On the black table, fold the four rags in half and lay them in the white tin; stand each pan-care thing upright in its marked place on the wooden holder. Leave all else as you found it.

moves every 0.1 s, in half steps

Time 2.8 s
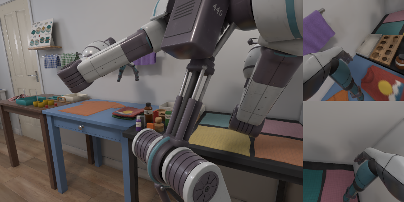C513 R663522472501600500583499556119t521486652i530630654m506630655e598560411 L458526541500600501416500445119t521514652i530370654m506370654e419514428

hold
B497500503
B488500511
B476500523
B464499534
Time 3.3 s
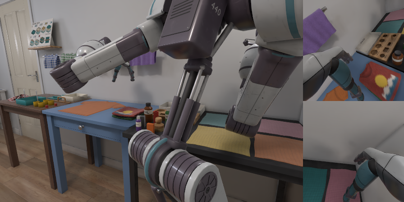C513 R654523474500600500581500559119t521486652i530630654m506630655e593560410 L447526534499600500419499441119t521514652i530370654m506370654e414514421

B454498544
B445497552
B439497559
B435497563
B433496565
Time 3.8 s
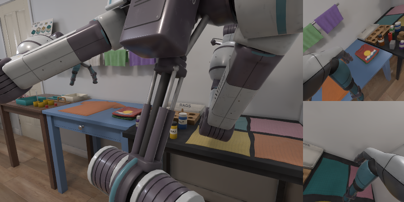C513 R607522474500600500567500574119t521486652i530630654m506630655e563560401 L392526491500600500433500426119t521514652i530370654m506370654e385514377

B434496564
B436496561
B441497557
B448497550
B457498542
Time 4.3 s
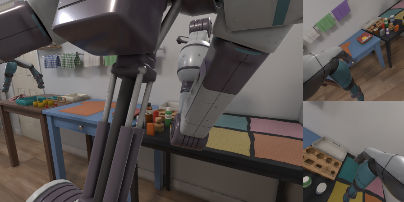C513 R562522464501600501550499587119t521486652i530630654m506630655e533560383 L348526436500600501450501414119t521514652i530370654m506370654e365514321

B468499532
B479500521
B491500509
hold
hold
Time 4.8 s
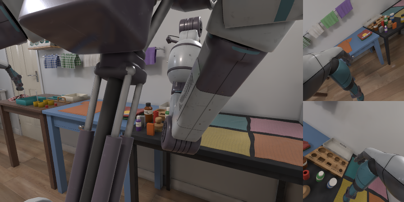C513 R552522461501600501545499589119t521486652i530630654m506630655e525560377 L339526422500600501454501411119t521514652i530370654m506370654e361514304

L503500503500500500500 B499500500
R500500500
R501500501501498499500e513504499
R508504508501498496500e524506499
R516512518501498496500e534508497
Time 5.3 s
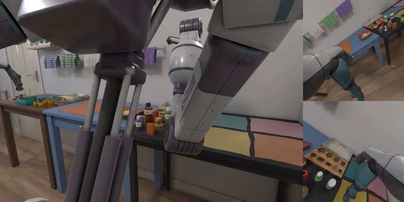C513 R553523463502600501544498590119t521486652i530630654m506630655e527561376 L339526421500600501454501411119t521514652i530370654m506370654e361514303

R521516524501496496500e542510497
R524518524501496496500e551510497
R527520524501496496500e559510497 L499500499
R531522528503494494500e568510494
R540524531503494494500e575510493
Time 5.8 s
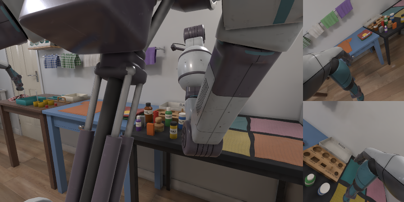C513 R560528470507600502540495591119t521486652i530630654m506630655e541563376 L339526421500600501454501411119t521514652i530370654m506370654e361514303

R547528533501494496500e582506492
R552530533501494496500e589504490
R557530531501496496500e593500486
R562532528501496499500e598498484
R568530525e600492482
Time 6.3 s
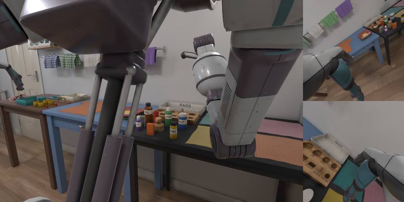C513 R574536478510599502536494593119t521486652i530630654m506630655e565563373 L339526421500600501454501411119t521514652i530370654m506370654e361514303

R574532523500498500500e600490479
R581528521e602482477
R583528516500500503500e600480476
R586524510499502504500e598476473
R588520506499502504500e593474472
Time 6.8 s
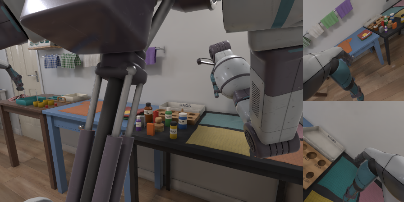C513 R596544482509600500536496593119t521486652i530630654m506630655e592559368 L339526422500600501454501411119t521514652i530370654m506370654e361514303

R588514503500504506500e589470470
R588512500501504507500e582470469
R583508499501506507500e575470470
R579506494500506506500e568470472
R572504493500506506500e561472473
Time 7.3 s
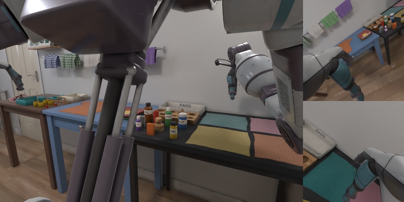C513 R617546482504600499541499591119t521486652i530630654m506630655e613550361 L339526421500600501454501411119t521514652i530370654m506370654e361514303

R566498493501506504500e554472475
R557498492501506504500e544476476
R548498492501506504500e535478479
R538498493501504504500e528484483
R528498494500502503500e520488489
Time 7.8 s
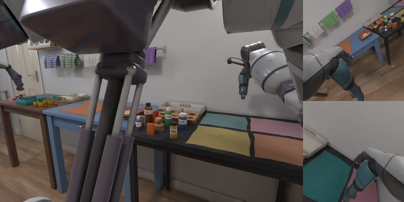C513 R630546480501600500545500589119t521486652i530630654m506630655e624544355 L339526421500600501454501411119t521514652i530370654m506370654e361514303

R517498497e513494493
hold
hold
R500500500
hold
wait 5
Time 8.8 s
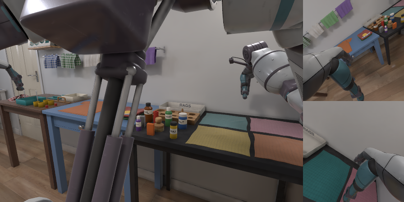C513 R632546479500600500545500589119t521486652i530630654m506630655e625543355 L339526422500600501454501411119t521514652i530370654m506370654e361514303

R499502501t500502501i500498501m500497500 L510502510500498500500t500498501i500502501m500503500
Rt500506501i500494501m500494500 L518504521501496499500t500494501i500506501m500506500
R501506501t500509501i500491501m500491500 L531504537504492499500t500491501i500509501m500509500
R501506501t500510501i500490500m500490500 L541506547504490499500t500490501i500510500m500510500
R501508501t500510500i500491500m500489500 L555510558504488499500t500490500i500509500m500511500
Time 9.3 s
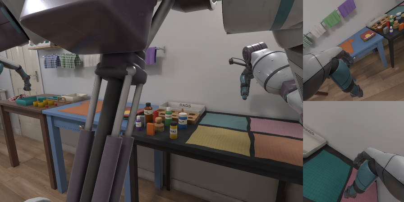C513 R632547480500600500545500589101t522497653i530618655m506619654e625543354 L347527430501600503460503409101t522503653i530382655m506381654e360516306

R501508501t500510500i500490500m500489500 L565510565506486497500t500490500i500510500m500511500
R501508501t500511500i500490500m500489500 L571510568508484497500t500489500i500510500m500511500
R500508503t500511500i500489500m500489500 L574510568508484497500t500489500i500511500m500511500
R500508503t500511500i500490500m500489500 L575510566508486497500t500489500i500510500m500511500
R501508501t500510500i500489500m500489500 L576510565508486497500t500490500i500510500m500511500
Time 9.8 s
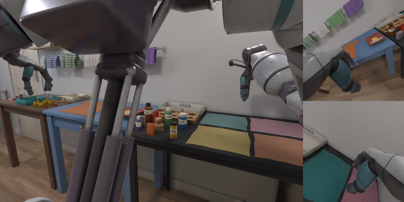C513 R632549480500600500545500589067t522514653i530601655m506601655e625544354 L365530448502600509473509404067t522486653i530399655m506399654e359522314

R501508501t500510500i500489500m500489500 L578510564508486497500t500490500i500511500m500511500
R501508501t500509500i500495500m500495500 L579510562507488499500t500491500i500505500m500505500
R500508503t500502500i500495500m500495500 L579510559507490499500t500498500i500505500m500505500
R500508503t500502500 L579508559507490499500t500498500i500503500e497526559
R501510501m500499500 L582506559506490500500m500501500
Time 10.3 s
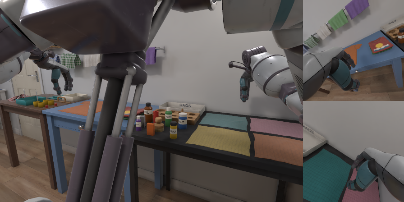C513 R632551481500600500545500589049t522522653i530592655m506592654e624544354 L384532462503599513482514403049t522478653i530408655m506408654e357527328

R501510501t500508499i500494499m500498499 L583506558506492500500t500491499i500506499m500502499
R501508501t500502500i500499500m500499500 L586504555504494499500t500498500i500501500m500501500
R501508501t500504500i500498500m500498500 L586504552504496499500t500497500i500502500m500502500
R501508501t500498500i500503500m500500501 L586502549t500502500i500498500m500500501
R500510503 L586500549503498500500
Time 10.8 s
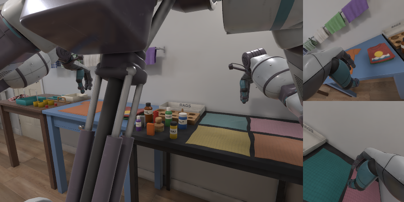C513 R633553481500600500545500589043t522526653i530590654m506590655e624545354 L409533478502599517488517402043t522474653i530411654m506410655e355530348

R500508503m500501500 L588500548m500499500
R501508501 L591500545
R501508501 L592500541500502500500
R500510500 L593498540
R500510500 L593498537501504499500
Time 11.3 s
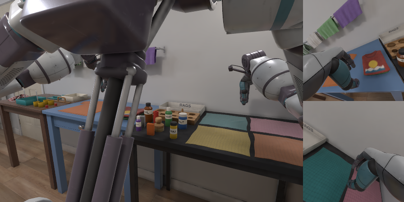C513 R633556481500600500545500589046t522525653i530591654m506591654e623546353 L433533490502599517487517402045t522475653i530410654m506409654e353526375

R501510501 L595498535
R501508501 L598498533501504499500
R501508501 L595500530
R501508501501502501500 L583500524e513454592
R501506501 L574500520500504497500e508444582
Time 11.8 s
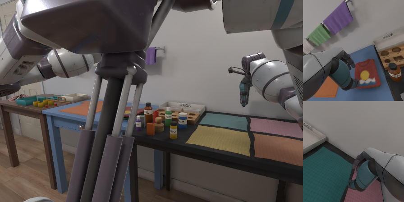C513 R633558482500600500546500589046t522525653i530591654m506591654e623546353 L457533497502599517485517403045t522475653i530410654m506409654e355515403

R499504501 L566498516e511450574
R499506501 L562500514499504499500e525480565
R500502503 L562498514501504499500e545526554
R501504501 L564500516501504499500e565572542
R500510500 L574504514e582586545
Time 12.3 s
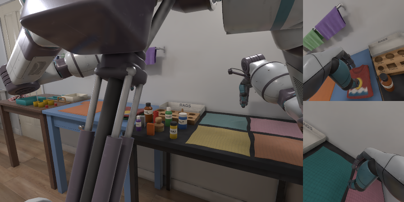C513 R633560482500600500546500589046t522525653i530591654m506591654e622547353 L474533501503599517483517403045t522475653i530410654m506409654e364515419

R501504501 L588498517500504500500e592572555
R501508501 L598498516500506500500
R501512501 L600500516500506500500
R501510501 L600500516501506499500
R501506501 L600498513501506499500
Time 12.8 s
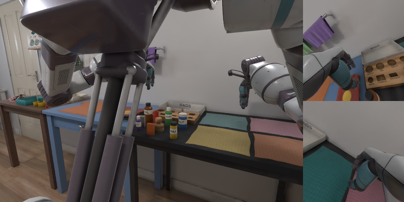C513 R633561483500600500546500589046t522525653i530591654m506591654e622547352 L497533505503599516479517404045t522475653i530410654m506409654e390531434

R501508501 L599500511501506499500
R501508501 L600500510500506500500
R501510501 L602500508500506500500
R501508501 L602500506500506500500
R501510501 L600502504499508499500e589508533
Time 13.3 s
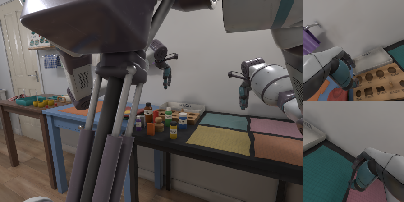C513 R634564483500600500546500589046t522525653i530591654m506591654e621548352 L526533508504599515473516405045t522475653i530410654m506409654e416538445

R501508501 L600504501497508500500
R499508501 L600504499494510500500
R500506503 L600506496493512501500
R501508501 L599510494492512503500
R501508501 L599514494492512503500
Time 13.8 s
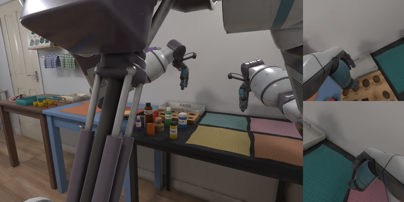C513 R634565484500600500546500589046t522525653i530591654m506591654e621548352 L550535507503600509465510407045t522475653i530410654m506409654e441538451

R501510501 L599516494492512503500e585490514
R501510501 L599518494490512504500e583486513
R501508501 L599522494492510503500e583490507
R501508501 L596528494493508501500e581494499
R501508501 L586544496496506501500e568502492
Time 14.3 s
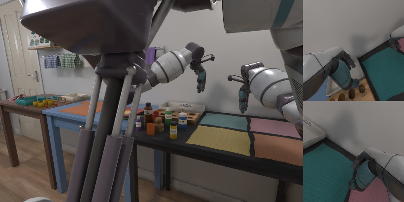C513 R634568484500600500546500589046t522525653i530591654m506591654e620549352 L578542505500600500455500411045t522475653i530410654m506409654e464536454

R501508501 L574560500e555516479
R500510500 L555582501e541534467
R500506503 L540590503
R500506503 L527586504
L517576503
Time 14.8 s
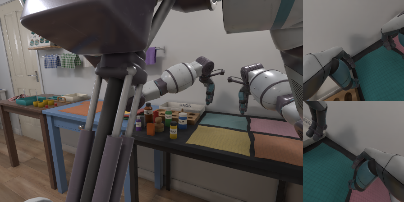C513 R634570485500600500546500589046t522525653i530591654m506591654e620549352 L590560505499600499454499411045t522475653i530410654m506409654e475541447

R500504500 L510560501
R500504500 L506544500
L503526500
hold
L499502501
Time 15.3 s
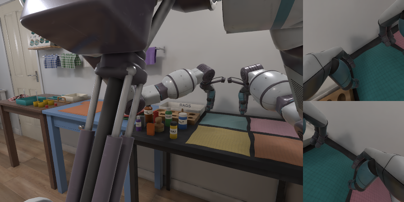C513 R634571485500600500546500589046t522525653i530591654m506591654e620550352 L592570506500600500455500411045t522475653i530410654m506409654e475544444

hold
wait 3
L500500503
hold
hold
hold
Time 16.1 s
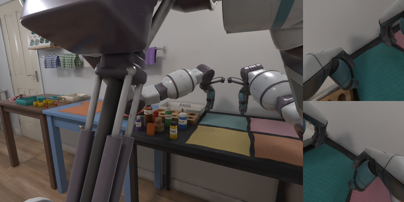C513 R634571485500600500546500589046t522525653i530591654m506591654e620550352 L592571506500600500455500411045t522475653i530410654m506409654e475544444

R500506500 L500506500
R500514500 L499514499
R499526499501500499500 L499526499501500499500
R497532500 L500532500
R496534499501500499500 L500536500503500497500
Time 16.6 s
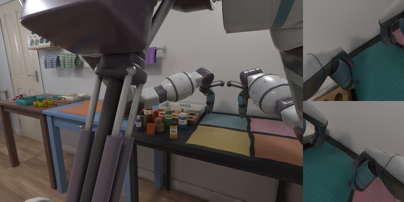C513 R634576485500600501546499589046t522525653i530591654m506591654e619551350 L592576506500600501455501411045t522475653i530410654m506409654e474546443

R497532500503500497500 L500534500
R499528499 L499528499
R497520500 L499518499501500499500e493502499
L500510500
hold
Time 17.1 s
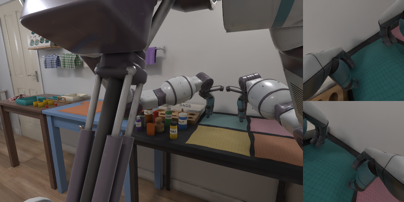C513 R633581484502600502546498589046t522525653i530591654m506591654e617553348 L592581506502600502455503411045t522475653i530410654m506409654e472548441

R500502500 L500502500
hold
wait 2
L500502500
R500504500 L500504500
R500506500 L500506500
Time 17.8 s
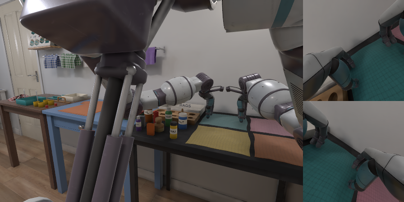C513 R633582484502600502546497589046t522525653i530591654m506591654e617553348 L592582506502600502455503411045t522475653i530410654m506409654e472548441

R500508500 L500506500
R500506500 L500506500
R500506500 L500508500
R500506500 L500508500
R500508500 L500506500
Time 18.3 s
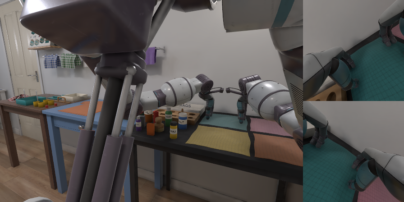C513 R633584484501600502546498589046t522525653i530591654m506591654e616554348 L592584506502600502455502411045t522475653i530410654m506409654e472549441

R500508500 L500506500
R500508500 L500506500
R500506500 L500506500
R500508500 L500508500
hold
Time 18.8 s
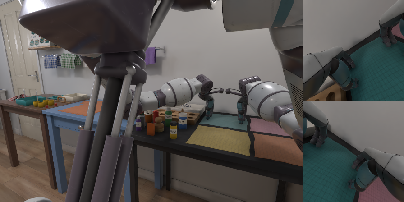C513 R633585484501600502546498589045t521525653i530591654m506591654e616554348 L592585506502600502455502411044t522474653i530410654m506409654e472549440

R501508501
hold
Rt500500501 Lt500502501
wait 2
L501508501t499502501
R501508501500498500500 L501508501500500500500
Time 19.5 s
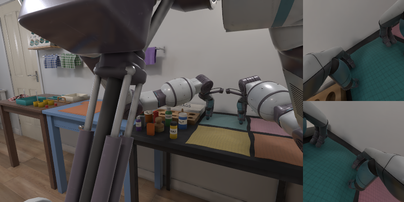C513 R633585484501600502546498589045t521525654i530591654m506591654e616554348 L592584506502600502455502411044t521474653i530410654m506409654e473549440

R501508501497498500500 L501508501499500501500t499503500
R501508501496500501500 L501508501497500503500t500503500
R500508503496500501500t499499500 L501508501496500504500
R501508501496500501500
R500508500 L500508500
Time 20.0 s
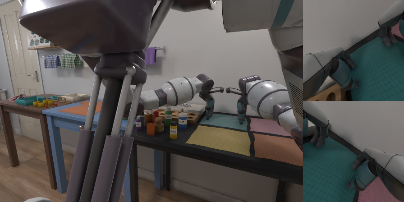C513 R633585485500600499545501589046t521525654i529591654m506591654e616553350 L592585506500600499455499411046t521476654i530410654m506409654e474548441

L500508500497500500500t501500500
Rt500501500 Lt500499500
Ri501500501 L500510500i500499501m500500501
hold
R500510500499500501500
hold
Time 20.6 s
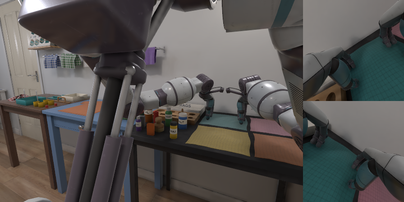C513 R633585484500600499546501589045t521525654i530591655m506591654e616553350 L592584506500600499455499411045t521475654i530410655m506409654e474548441

Li501498500
L500510500499502501500
R500510500501500499500 L499510499500502500500
Rt500502499i500499500 L499510499501500499500t500498500i500501500
Rt500506499i500497500m500499500 Lt500494499i500504500m500502500
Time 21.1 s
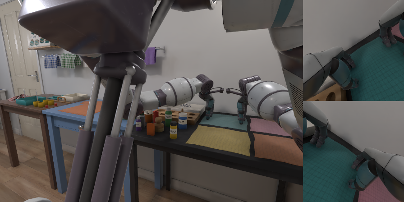C513 R634585484501600501546499589045t521526653i530590655m506591654e616554349 L592584506501600500454501411045t521475654i530409655m506409655e473548441

Rt500509499i500494499m500497500 Lt501491498i499507499m500503499
Rt501511498i500493498m500497499 Lt501489498i499507499m500504499
Rt501515497i500489498m500495499 L500510500t501487498i500508498m500506499
Rt501515497i500491498m500495499 Lt501489498i500508498m500506499
Rt502521494i499489497m500493498 L499510499t501484496i500511497m500510498
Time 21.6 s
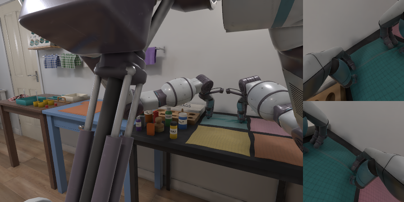C513 R634585485500600500546500589019t522543650i530579653m506585653e616553349 L592585506501600501454501411020t523458651i530422652m506412654e473548441

R500508500t501513497i499491498m500493499 L499510499
R500500500t500504499i500495499 L500500500500500500500t498512503i500493502m500498501
Rt500500501m500496500 Lt499509503i500495502m500499501
R500500500t500501501i500498501m500496500 Lt500499501i500501501m500501501
Ri500497500m500497500 Lt501486496i500509498m500505499
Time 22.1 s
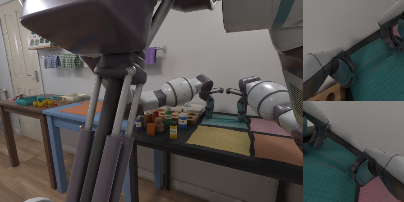C513 R634585485501600500546500589003t523552649i530572652m506578653e616553349 L592585506501600501454501411015t522456651i530424653m506416654e473549440

Rt500503500i500496500m500496500 Li500509498m500505499
Rt500504499i500496499m500496500 Lt499512503i500493502m500502501
Rt500499500i500499500m500498500 L500502500t499520505i500487503m500497502
Rt499496502i500500501m500500501
Rt499495502i500501501m500501501 Lm500496501
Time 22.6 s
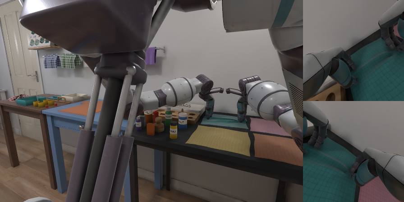C513 R634585485500600500546500589001t523551650i530570652m506575653e616553349 L592585506501600501454501411027t522465653i530418654m506418654e473548441

Rt499494502i500502501m500502501 Lt500504500i500498500
Ri500502501m500501500 Li500498500
Rt500496501i500502501 Lm500497500
Rt500497501i500502501m500501501 Lt499502500
Lm500497501
Rt500498501i500502501
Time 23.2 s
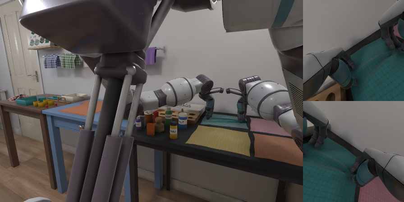C513 R634585485500600500546500589010t522544652i530573654m506576654e616553349 L592585506501600501454501411033t521469653i530415654m506415654e473548441

Ri500502501
Rt500498501
R500506500t500497500i500503500 Lt500501501i500501500m501499501
Rt500496500i500504500m500501500 L500506500
Rt500495501i500504501 Lt500500501
Rt500495501i500504501
Rt500495501m500502501 L501506501
Rm500501501
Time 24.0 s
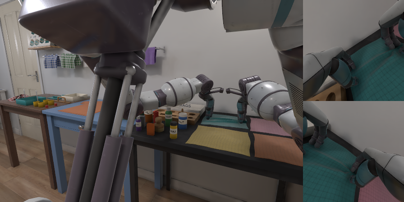C513 R634585485500600500546500589015t522541653i530575654m506577654e616553349 L592584506501600501455501411032t522468654i530416654m506415655e473548441

Rt500495501i501504501 Lm499500500
hold
Lt499500499
Rt499496501i500504501
Rm499502500 L500504500
L500504500
Rt499496501 Lm500501500
Ri500503501 L500506500t501500500
Rm501500500
R500506500
Rm500499500
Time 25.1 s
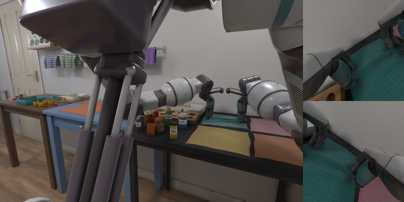C513 R634585485500600500546500589019t521538653i530578655m506578654e616553349 L592585506501600501454501411032t521468653i530416654m506415655e473548440

hold
Lt501499501
Ri500502501
hold
hold
Lt501500500m501501500
Rt500499500 L501506501
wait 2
Ri500502500
Rt500500501 Lt501500499
R501506501t500501500 Lm499500500
Ri500501500
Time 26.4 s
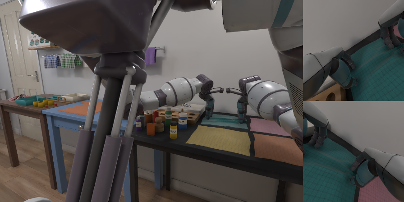C513 R634585485500600500546500589020t521537654i530579655m505577654e616553349 L592585506501600501454501411031t522468653i530416654m506417654e473548441

Ri500499500 Lm499499500
Rt501501500
Rt501502500
hold
Ri500499499 L499506501
Rt501503499i500498499 Lt500501501
Ri500499500 Lm500498501
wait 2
Lm501499500
Ri500501500
R500506500
L501506501t499502500
Lm500499501
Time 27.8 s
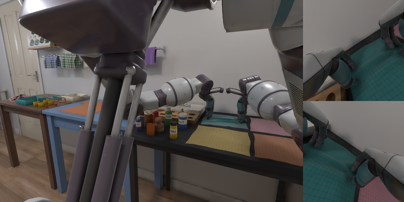C513 R634585485500600500546500589018t522539653i530577654m505577654e616553349 L592585506501600500455501411031t522468653i530416654m506416654e473548441

hold
Lt499502501m499499501
Rt500501499i500501500
Rt500501500 Lt498502500
R501508501i500501501
Rt500499500
R501506501t500505498i500497499m500498499
Rt501512497i500493498m501495499 Lm500498500
Rt501515496i500491497m501494498
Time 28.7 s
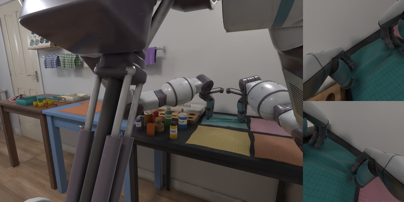C513 R634585485500600500546500589010t522544651i530575654m506575654e616553349 L592585506501600501454501411032t521469653i530416654m506416654e473548440

hold
R499504499t500505499 Lt500500501
R500504500t500501500i500499500m500499500 L499504501
Rt500498501m500500501
R500506500t499496501i500501501
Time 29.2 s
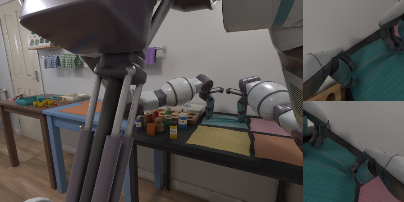C513 R634585485500600500546500589000t522551650i530569653m506571653e616553349 L592584506501600500454501411032t521468654i530416654m506415654e473548441

R500506500t499495502i500502501m499501501 L500506500m500501500
Rt499495502i500503501
Lt500501499
Rt500496501i500503501m500501501
Rt500495501
L500506500
R500506500
hold
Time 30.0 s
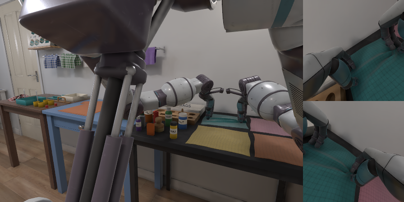C513 R634585485500600500546500589005t522546652i530571653m506571654e616553349 L592585506501600501454501411032t521468653i530416654m506416654e473548440

hold
Rt500497501
Lt500500501m501501500
Ri500503501
hold
R500506500
Rt500497501m500501501
Lm499500500
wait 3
R501504501
Lt500500499
R500506500
R500506500 L499504501
L499504501m500500501
hold
L500506500
hold
